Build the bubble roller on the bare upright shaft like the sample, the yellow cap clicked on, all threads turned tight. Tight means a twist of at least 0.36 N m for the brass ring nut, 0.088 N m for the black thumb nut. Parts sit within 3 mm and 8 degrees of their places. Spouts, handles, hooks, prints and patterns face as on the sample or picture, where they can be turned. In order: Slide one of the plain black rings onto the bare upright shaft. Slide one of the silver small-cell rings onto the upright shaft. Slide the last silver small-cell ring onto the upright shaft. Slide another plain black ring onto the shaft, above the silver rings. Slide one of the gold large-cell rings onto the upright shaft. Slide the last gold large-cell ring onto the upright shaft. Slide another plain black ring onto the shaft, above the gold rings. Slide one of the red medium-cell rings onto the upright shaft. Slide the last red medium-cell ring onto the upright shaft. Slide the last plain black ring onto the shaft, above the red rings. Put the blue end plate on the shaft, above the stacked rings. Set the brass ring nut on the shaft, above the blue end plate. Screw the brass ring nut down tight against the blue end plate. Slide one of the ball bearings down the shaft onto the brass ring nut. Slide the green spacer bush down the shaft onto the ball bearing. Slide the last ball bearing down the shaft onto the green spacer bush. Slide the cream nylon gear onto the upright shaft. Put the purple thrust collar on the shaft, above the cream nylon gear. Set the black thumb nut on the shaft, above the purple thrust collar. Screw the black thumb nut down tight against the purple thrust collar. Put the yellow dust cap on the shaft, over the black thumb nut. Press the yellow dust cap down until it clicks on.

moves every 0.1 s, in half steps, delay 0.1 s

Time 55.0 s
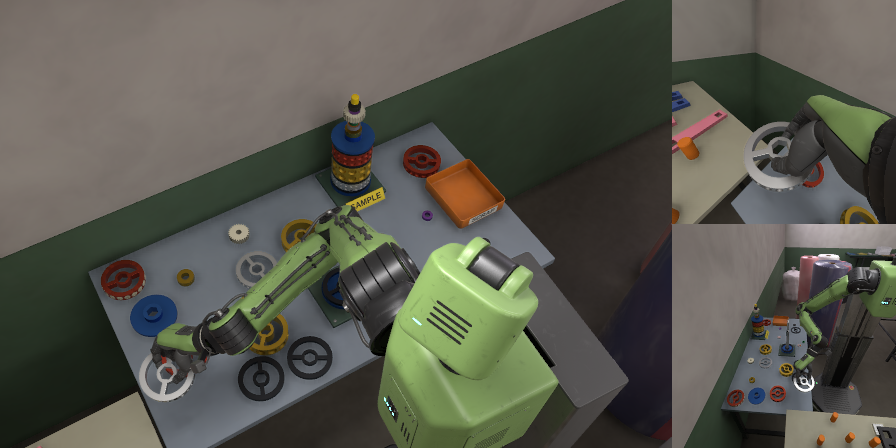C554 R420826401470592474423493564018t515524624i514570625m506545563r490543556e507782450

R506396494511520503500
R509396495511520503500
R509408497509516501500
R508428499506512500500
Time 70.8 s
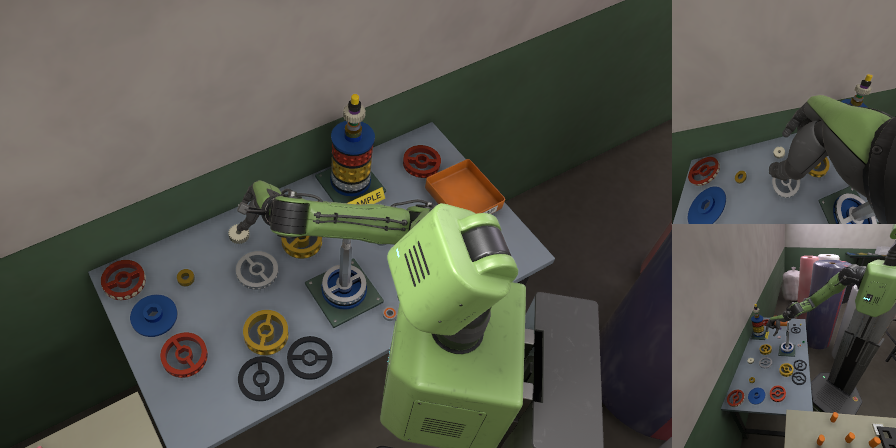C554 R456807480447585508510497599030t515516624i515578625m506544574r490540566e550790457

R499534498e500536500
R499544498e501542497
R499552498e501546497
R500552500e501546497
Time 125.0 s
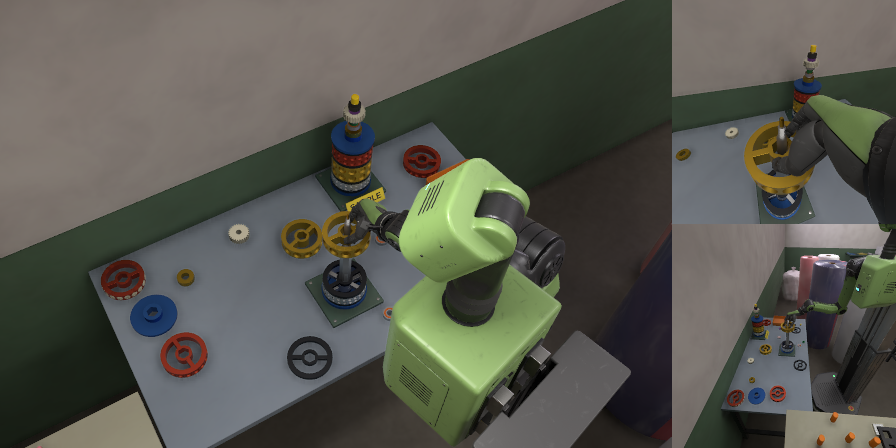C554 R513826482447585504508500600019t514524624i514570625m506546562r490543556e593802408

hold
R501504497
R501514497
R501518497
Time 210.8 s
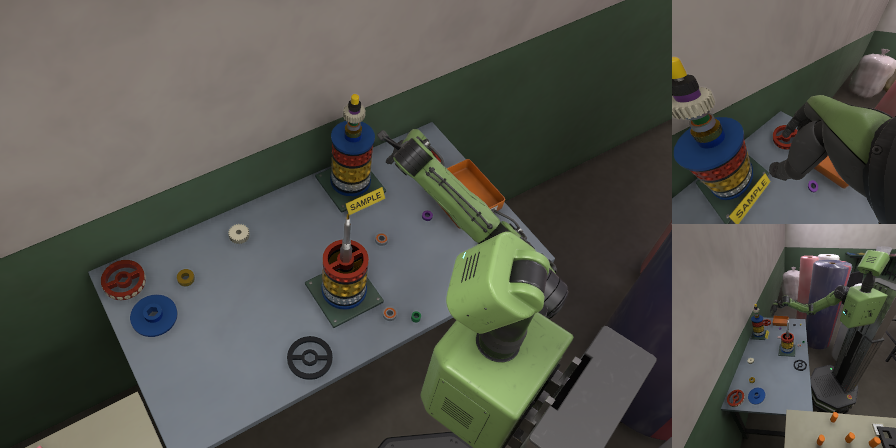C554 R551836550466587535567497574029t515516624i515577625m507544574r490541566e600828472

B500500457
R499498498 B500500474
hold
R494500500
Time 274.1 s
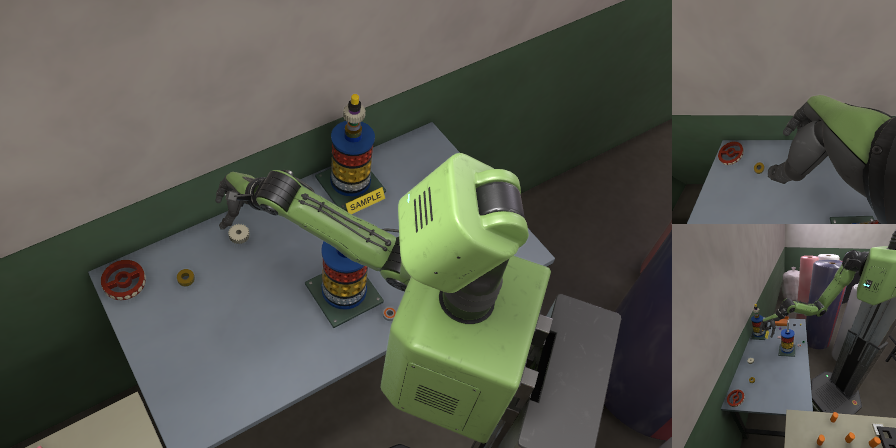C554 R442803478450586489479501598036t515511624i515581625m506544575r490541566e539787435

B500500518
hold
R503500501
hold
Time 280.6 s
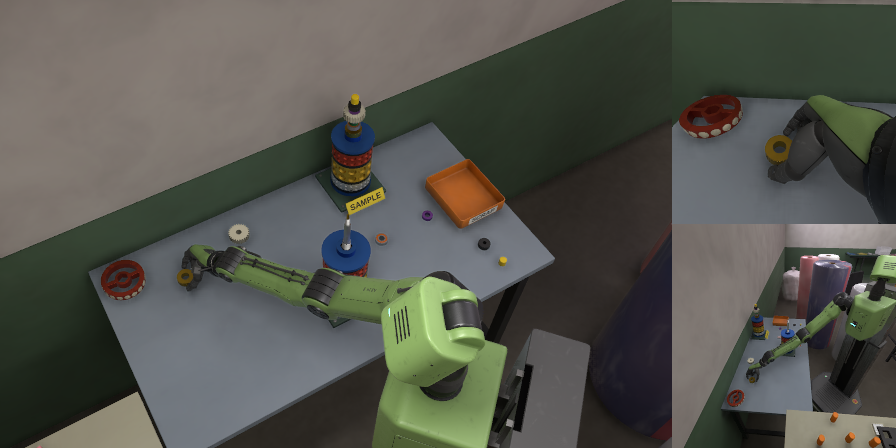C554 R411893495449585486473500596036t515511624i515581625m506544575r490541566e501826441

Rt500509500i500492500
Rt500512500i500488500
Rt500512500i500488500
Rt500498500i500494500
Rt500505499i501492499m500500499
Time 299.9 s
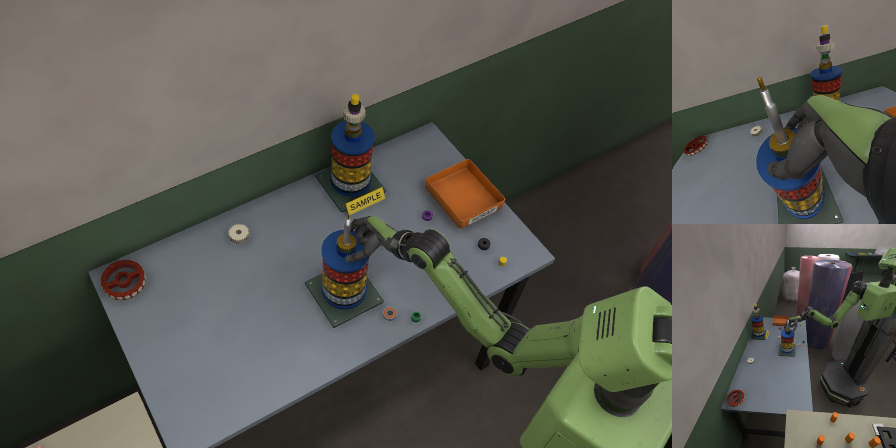C554 R515837479427568495493500600035t516515624i515587625m506544574r490540566e601845415

R543500528500514500500i500487500
R529500541500514500500i500494500
R513500527i500501500
Ri500503500
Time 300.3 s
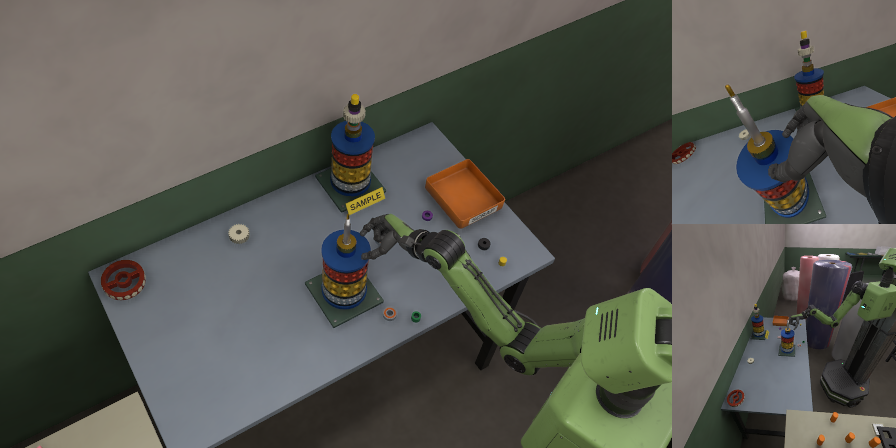C554 R524837482427568500500500600031t515514624i515577625m506544574r490540566e608846418

hold
hold
hold
hold
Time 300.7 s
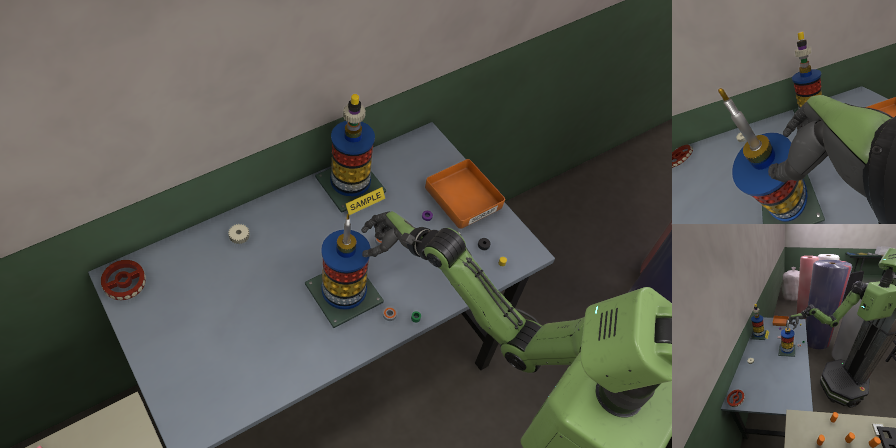C554 R524837483427568501501500600033t515514624i515579625m506544574r490540566e608846418

R500502500
hold
hold
R497500505
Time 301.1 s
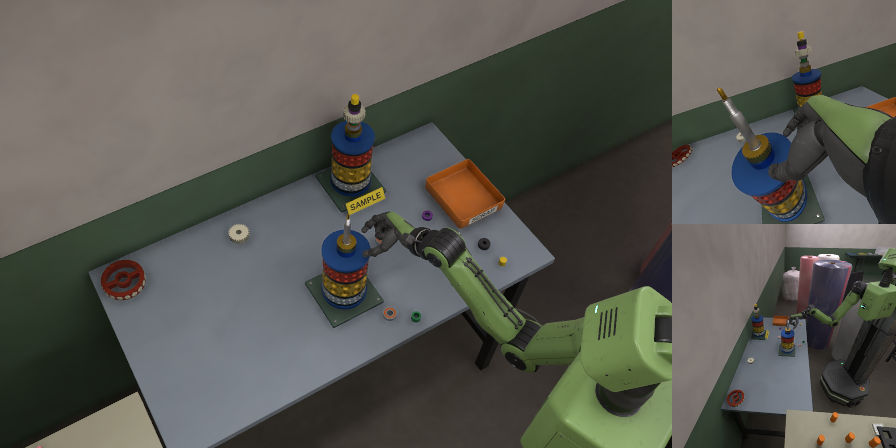C554 R524838483427568501501500600033t515514624i515579625m506544574r490540566e608846418

R479500530500502500500
R460500549
R456502521500496500500
R460502482500490500500
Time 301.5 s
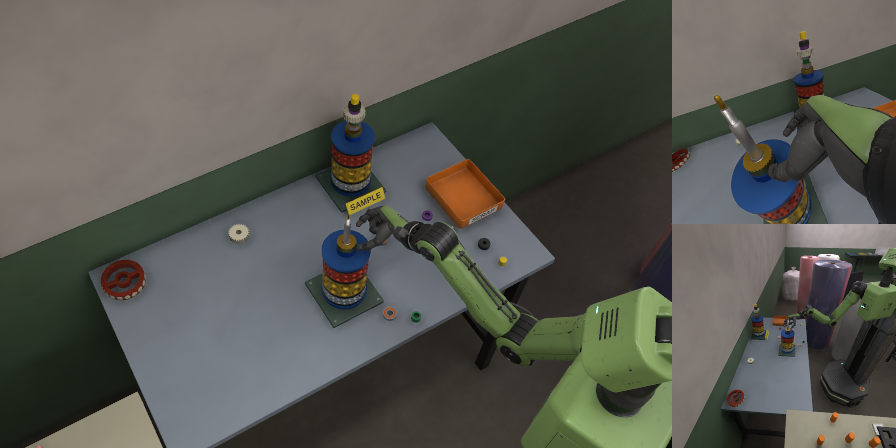C554 R520838489427568501502500600034t513512624i515579625m506544574r490540566e604843422

R453506486500492500500t507505501
R451506504500494500500t507507501
R471502478500492500500t506510500
R500496443501490502500t504511500
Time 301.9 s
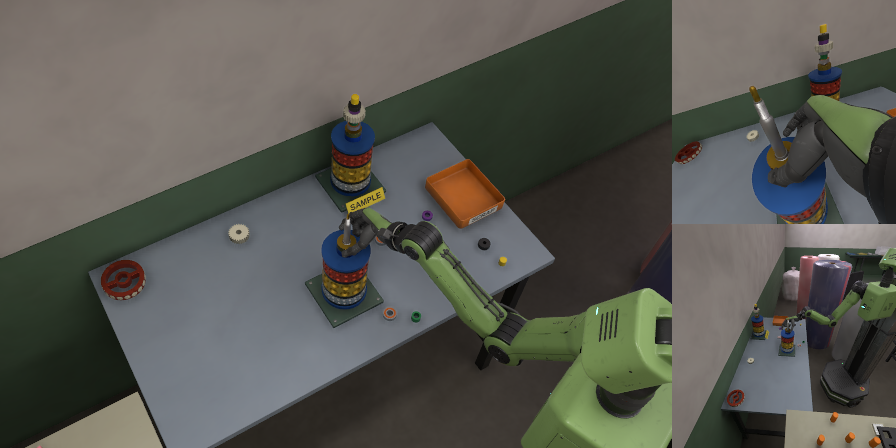C554 R510838486427569496495500600039t514507624i515580625m506544574r490540566e597841420

R528498457501496502500t501504500
R540500489500506500500t498499500
R545502489t498497500i500494500
R547500476t498497500i500492500
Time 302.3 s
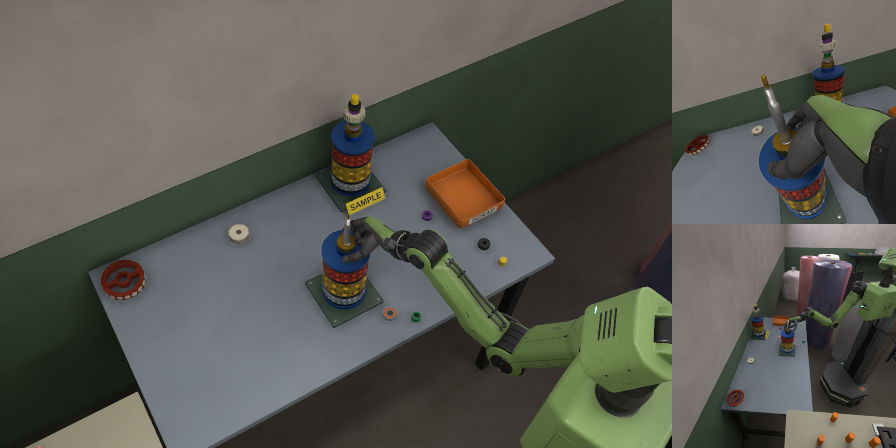C554 R514838479427568495493500600033t517516624i515586625m506544574r490540566e600844416

R547500503500508500500i500489500
R538498544500516500500i500488500
R502500569500512500500i500497500
R468504568i500502500
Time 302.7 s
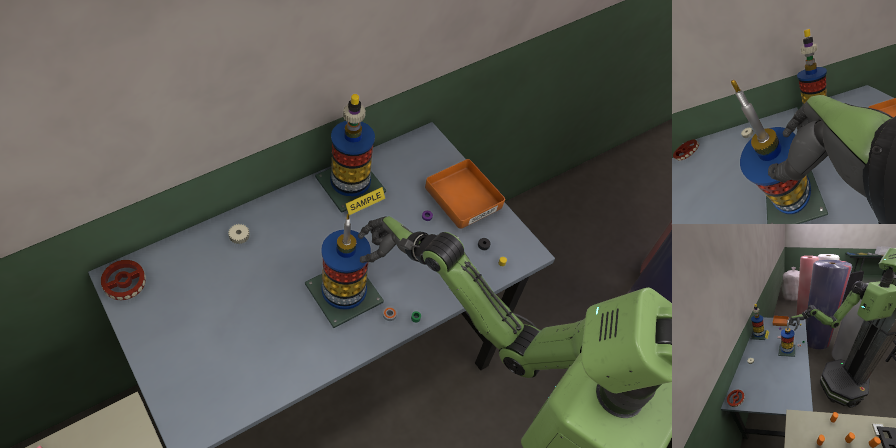C554 R523838481427568500499500600032t515514624i515577625m506544574r490540566e607846417

R457504523500496500500
R461500479500490500500t502502500i500502500
R453504486500492500500t507506501
R451504504500494500500t507507500
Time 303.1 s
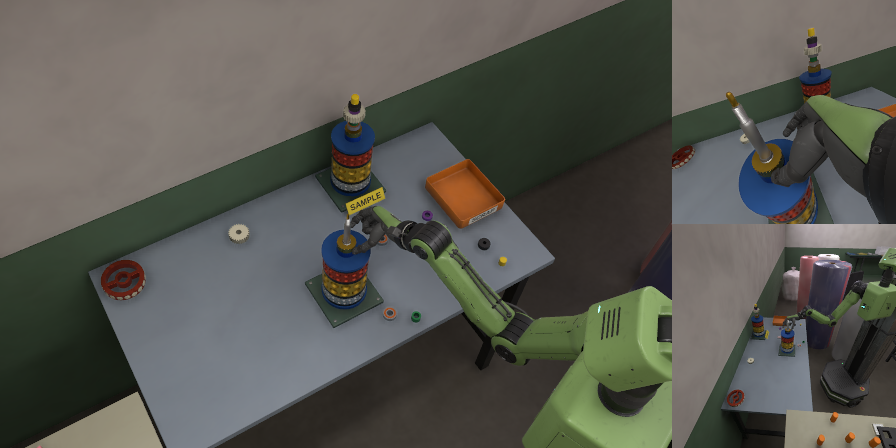C554 R516838486427568498498500600037t510509624i515579625m506544574r490540566e601843420

R473500477500492500500t507510500
R500496443501490502500t504511500
R526498458501496502500t501504500
R540498489500504500500t498499500
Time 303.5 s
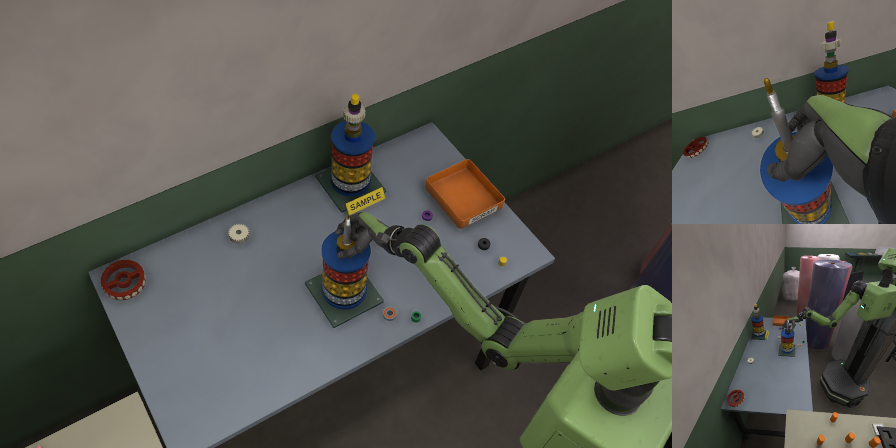C554 R510838480427568493491500600031t518516624i515579625m506544574r490540566e597842417

R545502489t497497500
R547500476500502500500i500492500
R546500504500508500500i500489500
R541498539500516500500t500499500i501488500
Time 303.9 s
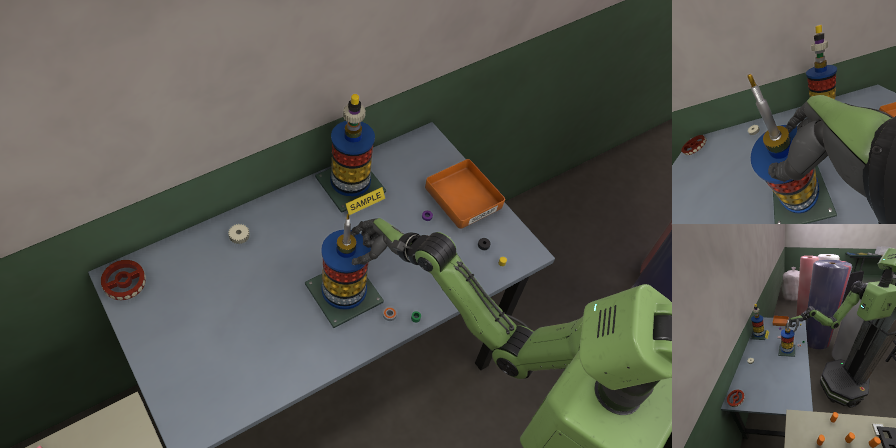C554 R519838477427568495494500600036t515514624i514587625m506544574r490540566e604846414

R524500540i500498500
R508502518500504500500i500502500
Ri500503500
Ri500502500
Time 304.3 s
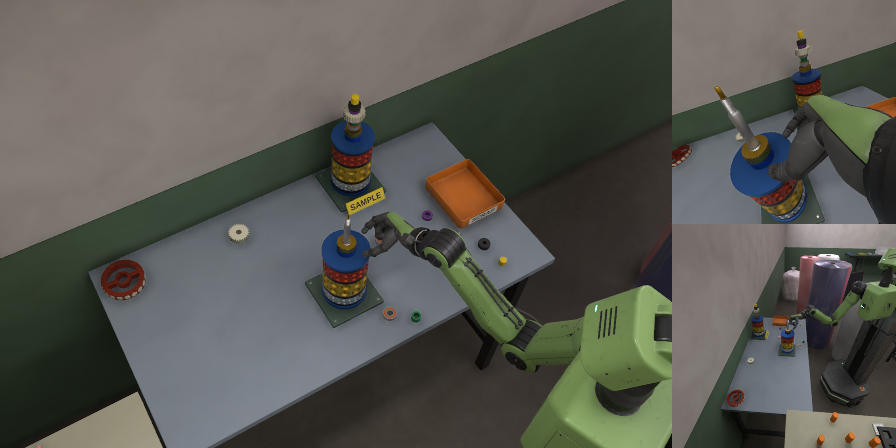C554 R525838483427568501501500600032t515514624i515578625m506544574r490540566e608846418

hold
hold
R479500530500502500500
R456500553
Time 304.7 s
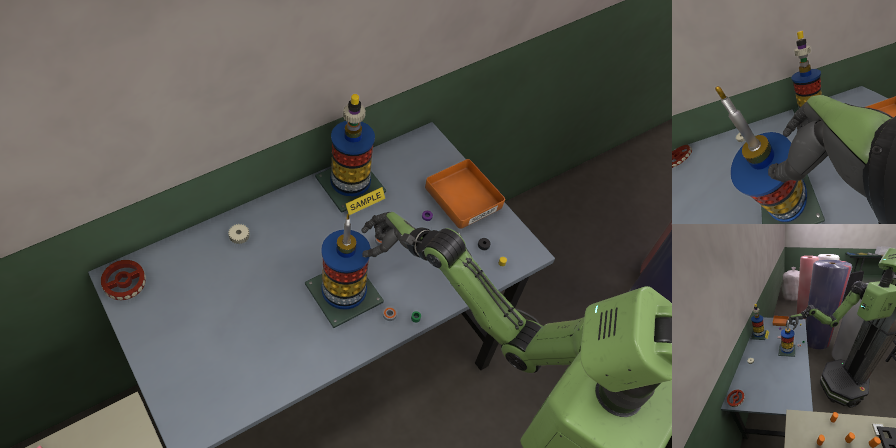C554 R525838483427568501501500600033t515514624i515580625m506544574r490540566e609846418

R455502522500496500500
R460502482500490500500
R453506486500492500500t507506501
R450504502500494500500t507507501
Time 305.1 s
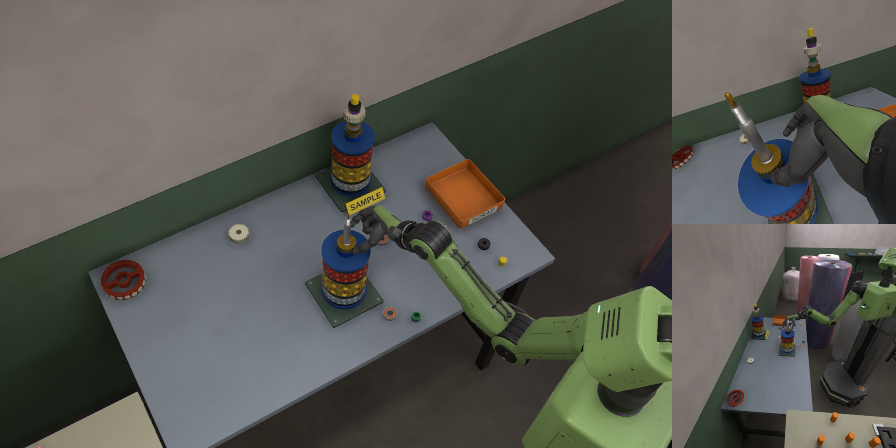C554 R517838486427568498498500600038t510509624i515580625m506544574r490540566e601843420

R471502478500492500500t506510500
R499496446501490502500t504511500
R526496458500496500500t500504500
R540500487500504500500t498498500
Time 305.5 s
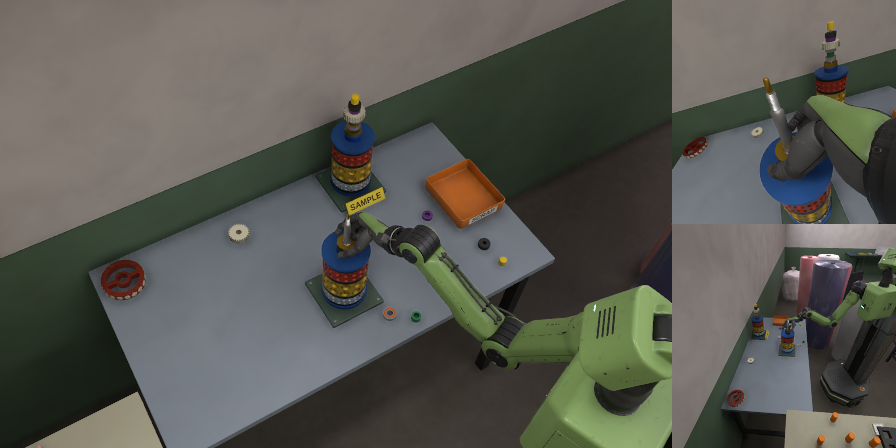C554 R510838481427568493491500600031t517516624i515580625m506544574r490540566e597842417

R545502489500506500500i500494500
R549500475i500491500
R547500503500508500500i500489500
R541498539500514500500i501488500
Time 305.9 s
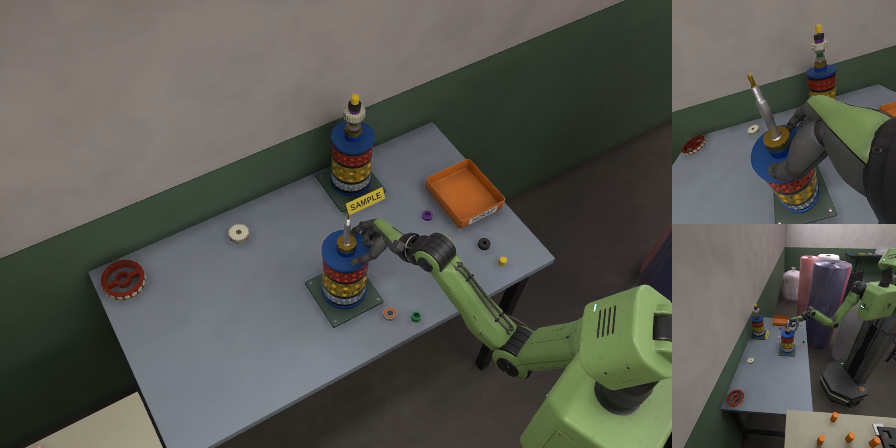C554 R519838477427568495494500600036t515514624i515587625m506544574r490540566e604846414

R522500539500512500500i500497500
R508502518i500502500
R503500503
hold
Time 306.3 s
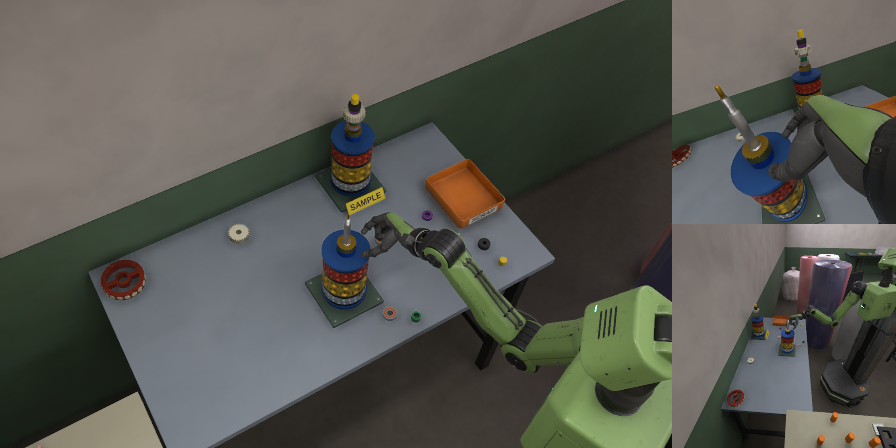C554 R524838483427568501501500600031t515514624i515577625m506544574r490540566e608846418

Ri500501500
hold
R486502503500498500500
R464500506500494500500
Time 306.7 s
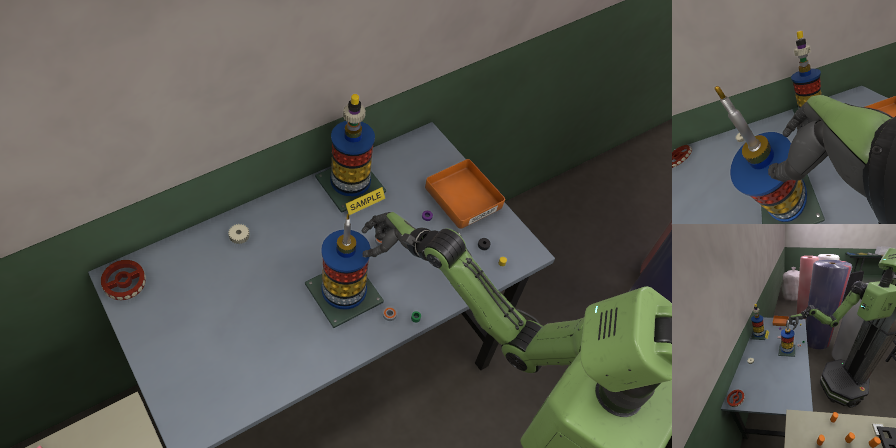C554 R525838483427568501501500600032t515514624i515579625m506544574r490540566e609846418

R452500508500494500500
R456502513500496500500
R460504513500496500500
R460500511500494500500
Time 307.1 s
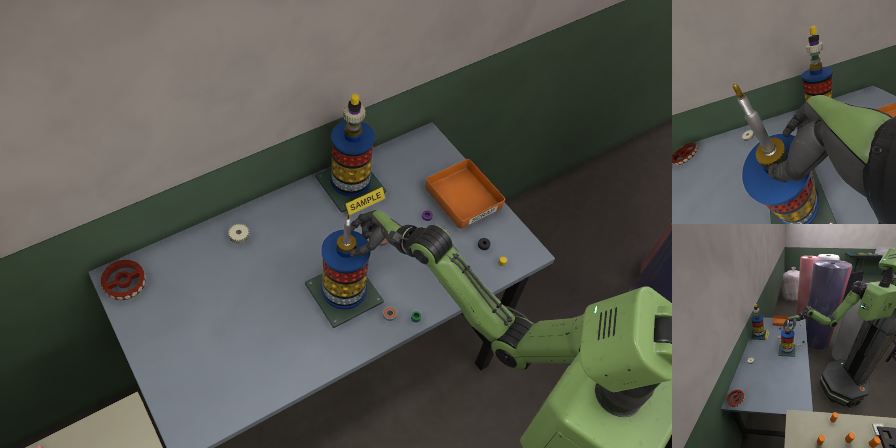C554 R516839485427568498497500600035t514511624i515579625m506544574r490540566e602843419

R470500499t502506500
R497498480500496500500t502509500
R517498469t502508500
R520498472500498500500t500503500
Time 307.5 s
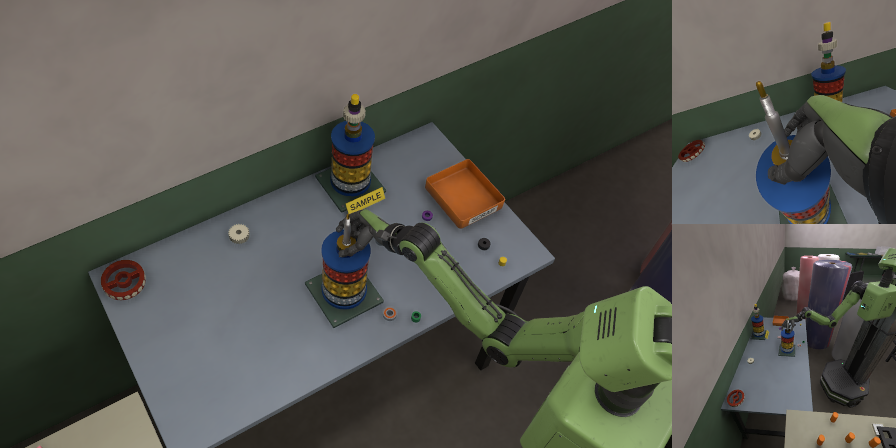C554 R511839484427568495494500600034t515513624i515579625m506544574r490540566e598842419

R525500479500500500500t500499500
R537500485500504500500
R548502499500508500500
R551498519500512500500i500494500
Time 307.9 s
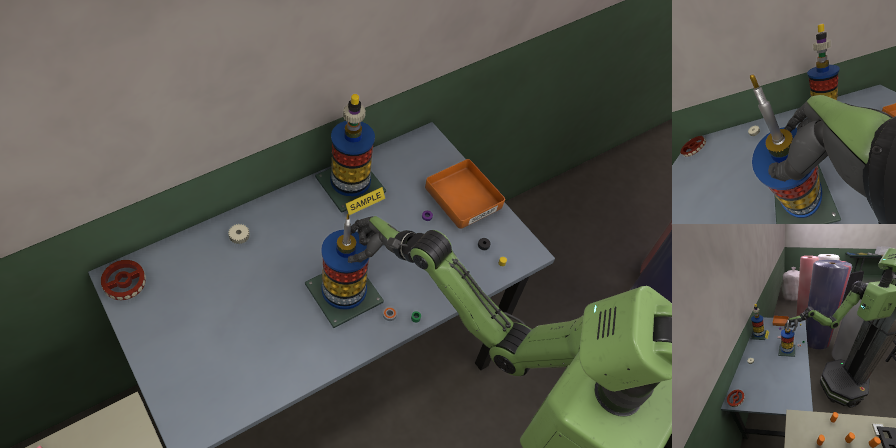C554 R517839479427568496494500600034t515515624i515584625m506544574r490540566e602845415

R524498528500510500500i500498500
R480502522500500500500
R456502515500496500500i500501500
R456500515500496500500
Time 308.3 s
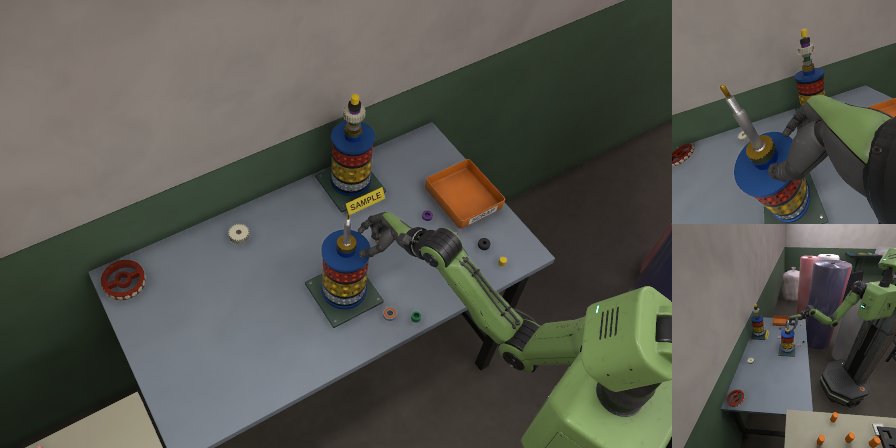C554 R521839484427568499499500600032t515514624i515579625m506544574r490540566e606845418

R460500513500496500500
R458502512500494500500
R470502499t502506500
R497498480500496500500t502509500
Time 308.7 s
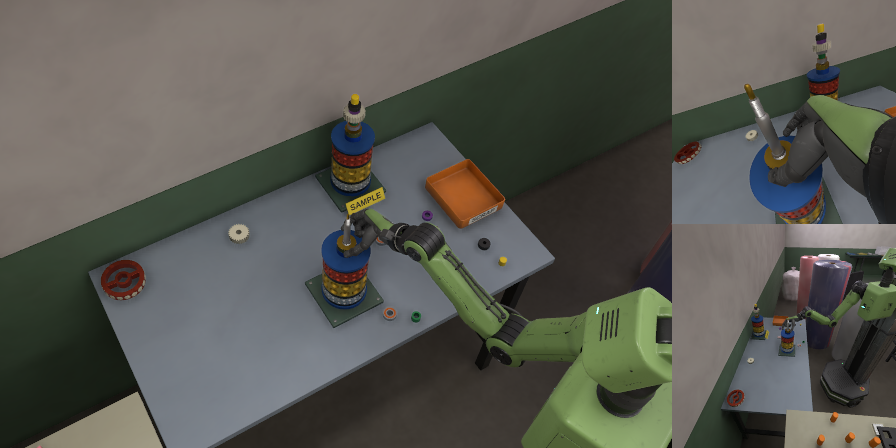C554 R512839485427568496495500600040t513507624i515580625m506544574r490540566e598841420

R517498469t501508500
R520498470501498502500t500503500
R525500479t500499500
R535500486500504500500
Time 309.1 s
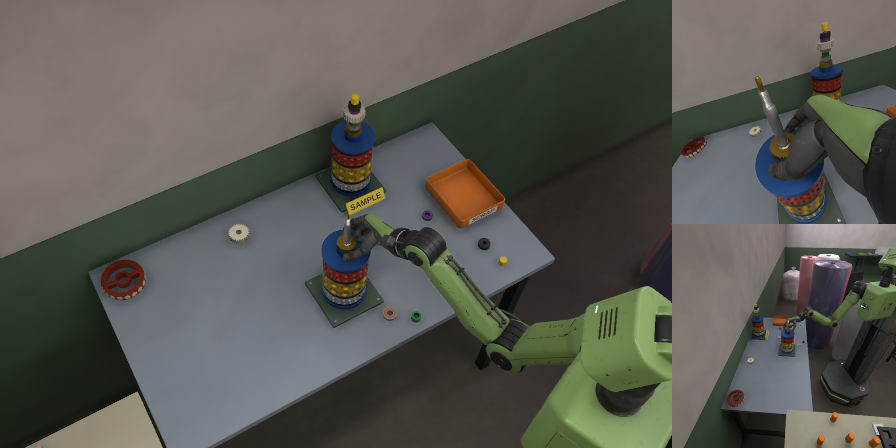C554 R513838480427568495493500600031t515516624i515581625m506544574r490540566e600843416

R547500501499508498500i500495500
R551500521500512500500i500494500
R552494523500514500500i500498500
R554486509500512500500
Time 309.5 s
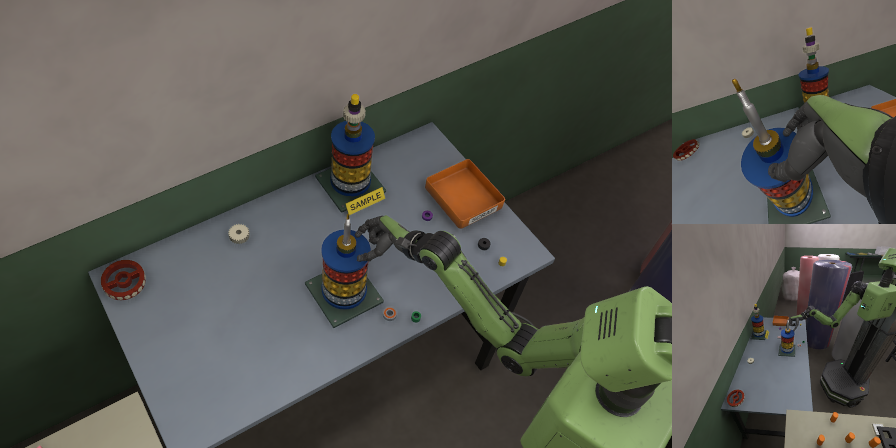C554 R522838481427568499499500600032t515514624i515580625m506544574r490540566e607846417

R561472505503512501500i500501500
R573462511507514502500
R577456529509516501500
R575454549511520503500
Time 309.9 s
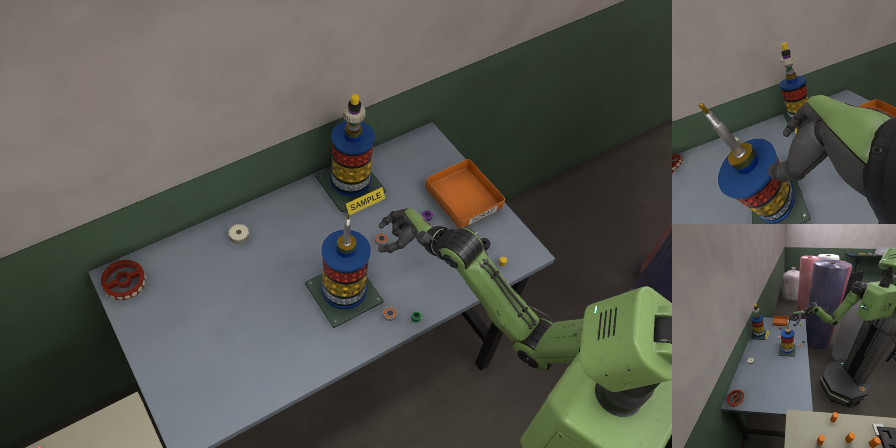C554 R536833484426567508509498600032t515514624i515580625m506544574r490540566e618847421

R571452561513520502500
R571452561513520502500
R565454554513518502500
R553464544511516501500
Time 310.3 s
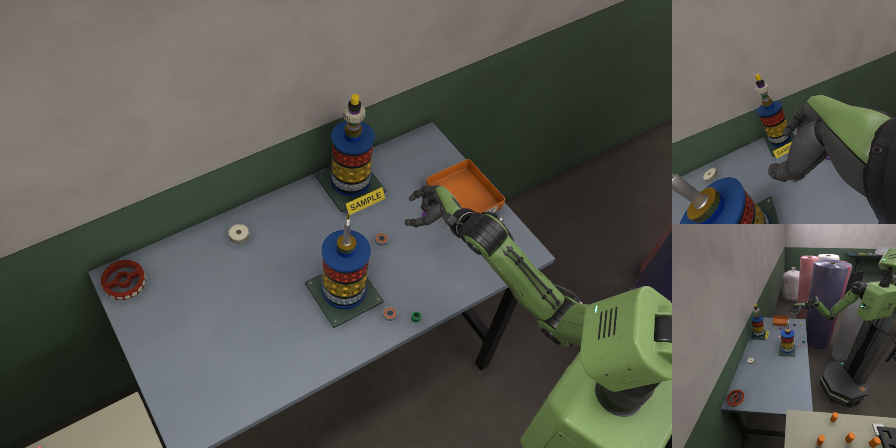C554 R552822496428564525523489597033t515514624i515580625m506544574r490540566e632842433

R535476530506510500500
hold
R503496503
hold
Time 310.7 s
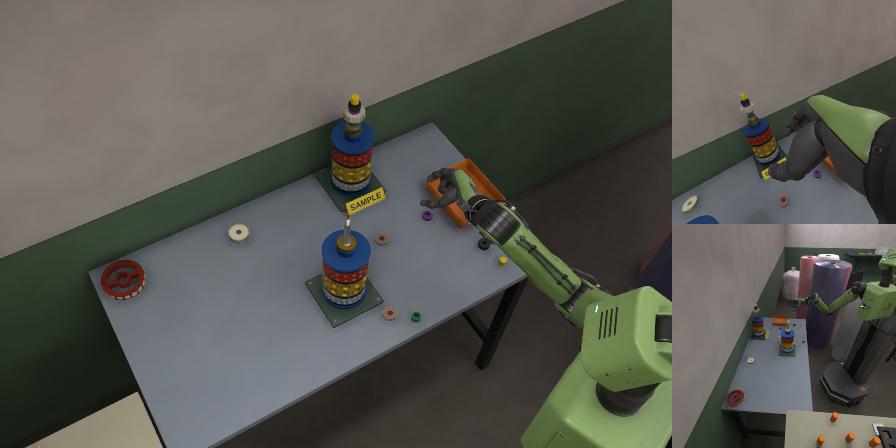C554 R560817503430563534531484594033t515514624i515580625m506544574r490540566e640837439

hold
R500500500
hold
hold
R499500498
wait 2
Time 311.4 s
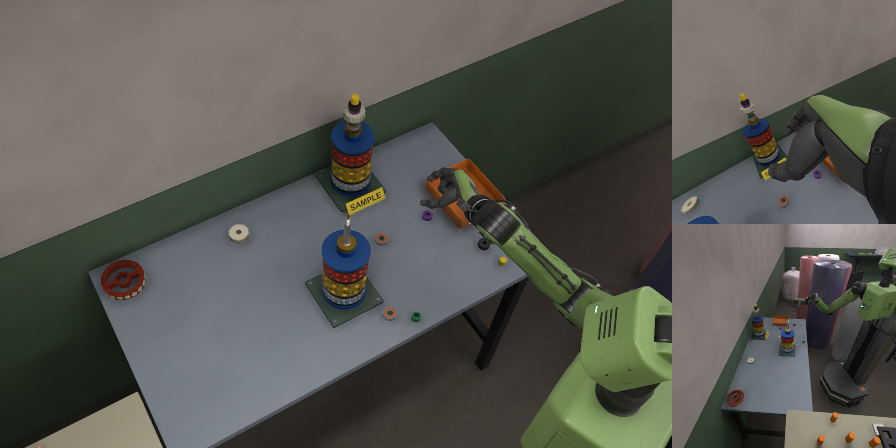C554 R560817503430563534531484594033t515514624i515580625m506544574r490540566e640837439

hold
R500496500
R500486500e500486500
R500470500e500470500
R500458500e500460500
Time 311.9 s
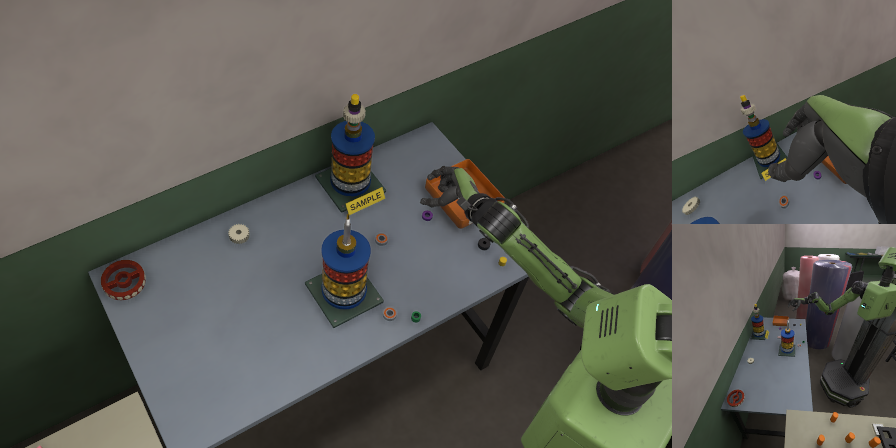C554 R560814503430563534531484594033t515514624i515580625m506544574r490540566e640836439

R500450500e497456503
R500444500e495454504
R500448500e497454503
R502456499e500456500
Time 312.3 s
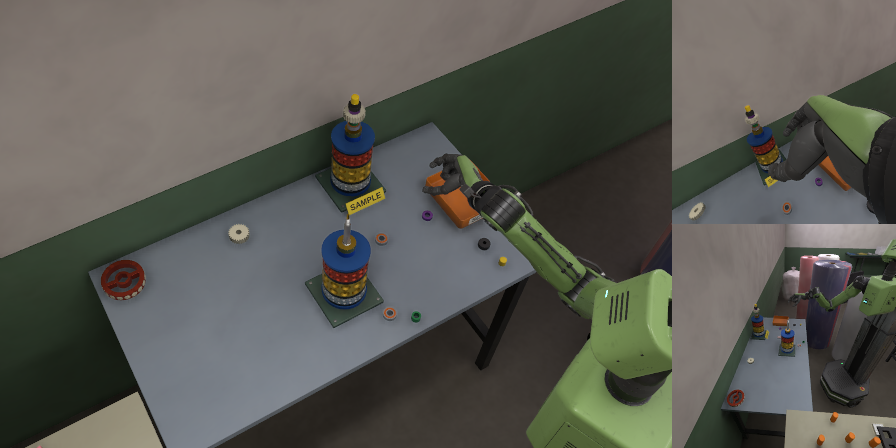C554 R560803503430563534531483594033t515514624i515580625m506544574r490540566e639826439

R502456499e500456500
R500454500e500456500
R500454500e500456500
R500456500e502456499
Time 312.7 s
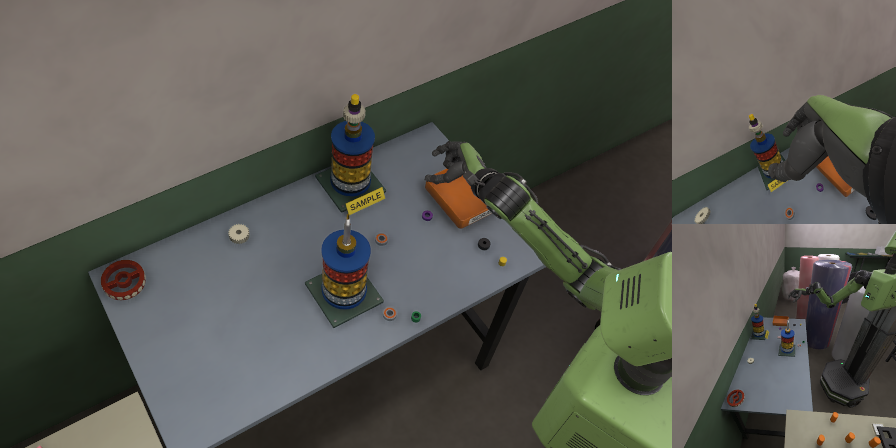C554 R560793503430563534531484594033t515514624i515580625m506544574r490540566e639816440

R500464500e506458498
R503478501e507468496
hold
R500498500
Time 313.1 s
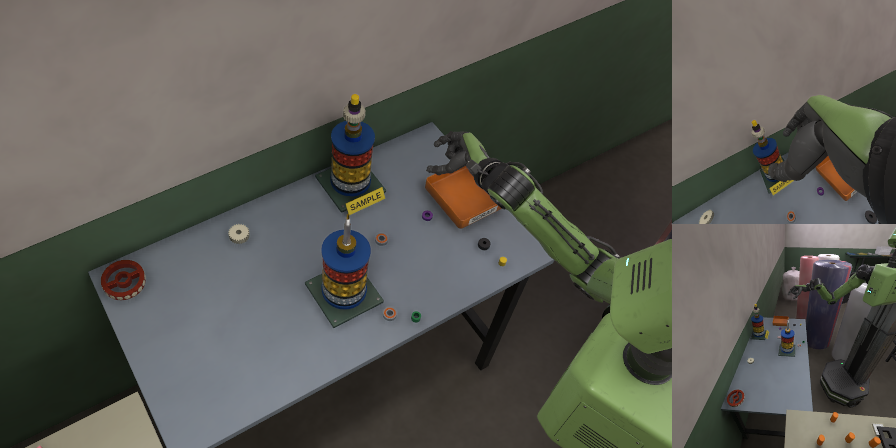C554 R560787503430563534531484594033t515514624i515580625m506544574r490540566e640807439

hold
hold
hold
B500500501
B500500508
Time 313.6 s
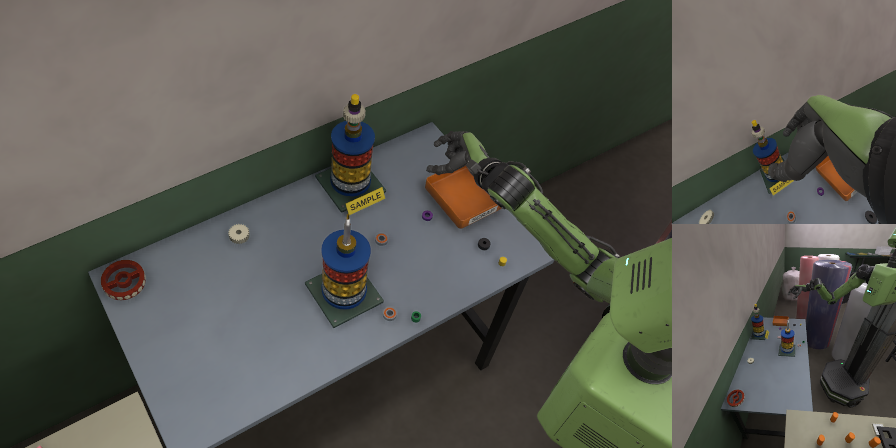C554 R560787503430563534531484594033t515514624i515580625m506544574r490540566e640807439

B500500519
R497500499 B500500533
R496500499 B500500545
B500500555
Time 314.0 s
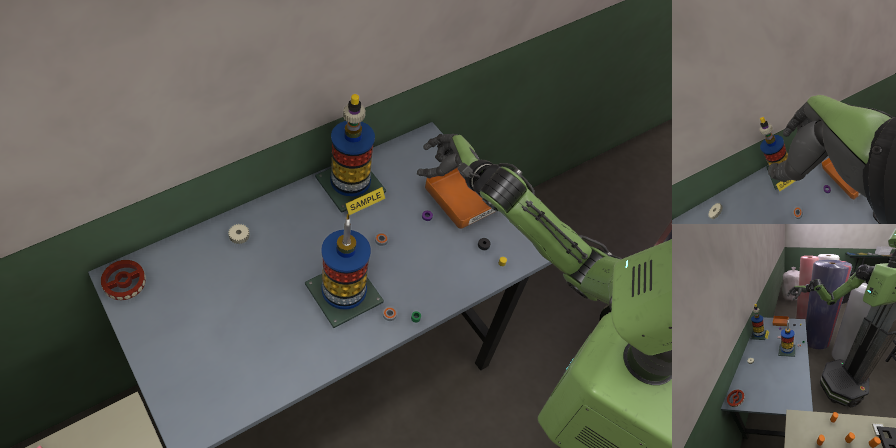C554 R552787500428563530526484595033t515514624i515580625m506544574r490540566e635807440

R497498499 B500500564
B500500570
B500500573
B500500574
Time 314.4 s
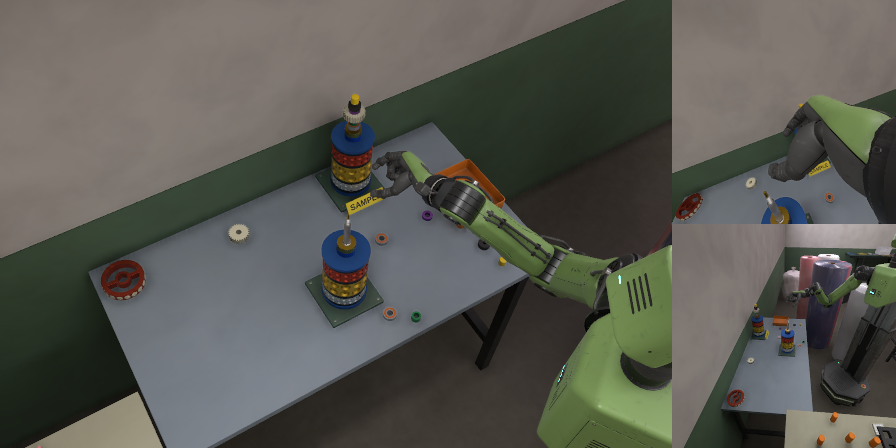C554 R523787485424563516507484598033t515514624i515580625m506544574r490540566e616808441

R499500498 B500500574
B500500572
B500500567
B500500558
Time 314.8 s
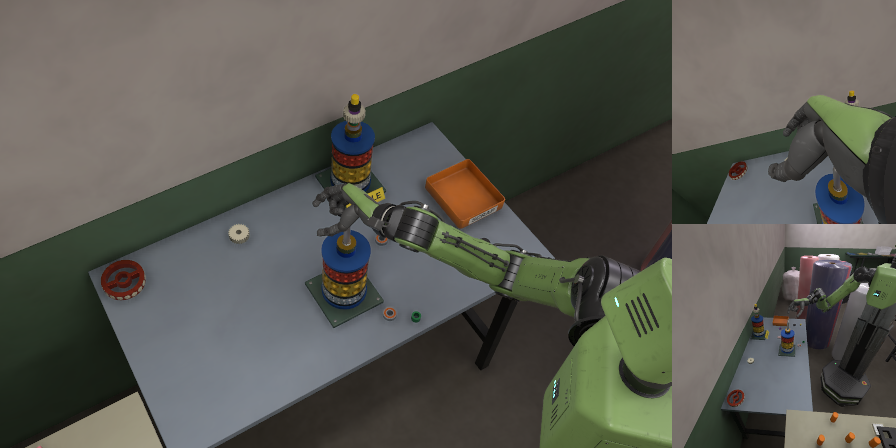C554 R494787460422563498485484598033t515514624i515580625m506544574r490540566e594808439

B500500549
B500500538
R503500501 B500500526
B500500513
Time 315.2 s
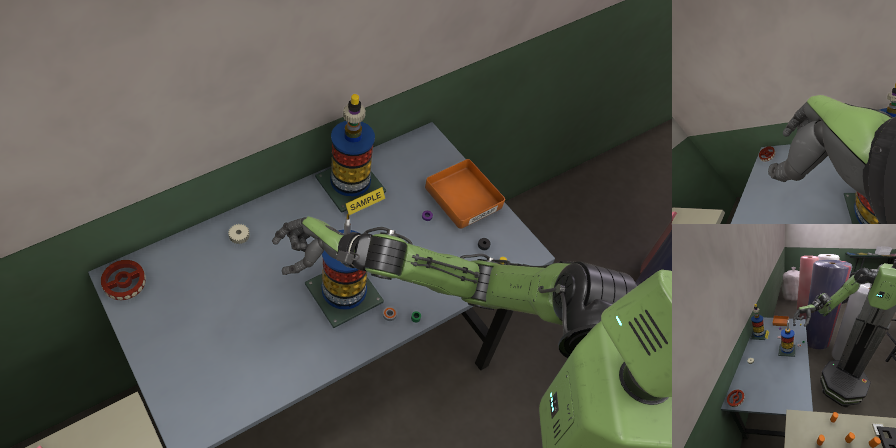C554 R477787439423563486470484594033t515514624i515580625m506544574r490540566e579808434

R503500503
hold
hold
hold
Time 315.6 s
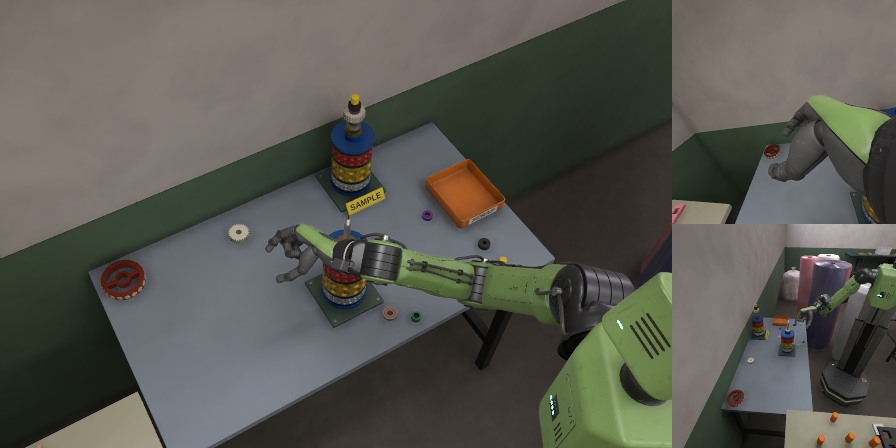C554 R476787437424563485468484593033t515514624i515580625m506544574r490540566e578807434

hold
R507512521503500503500
R513524546507500508500
R522534571510498511500
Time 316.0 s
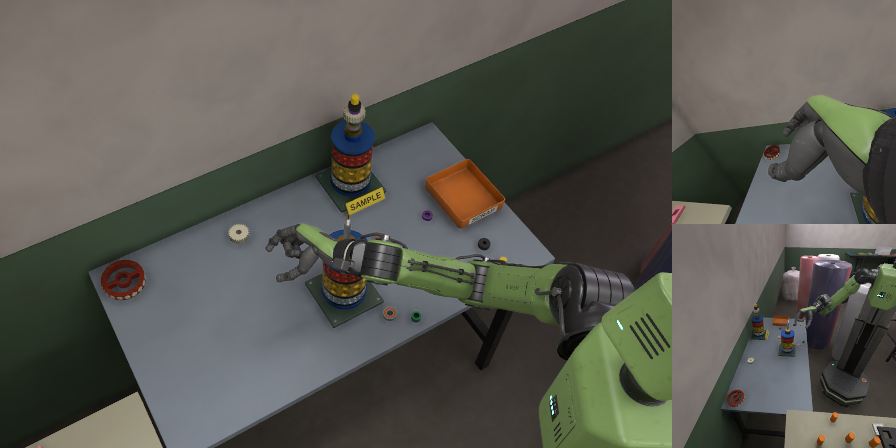C554 R476788438423562486469482593033t515514624i515580625m506544574r490540566e580807436

R527538586510496511500
R529538592507492508500
R525534593506490504500
R522528596503488501500
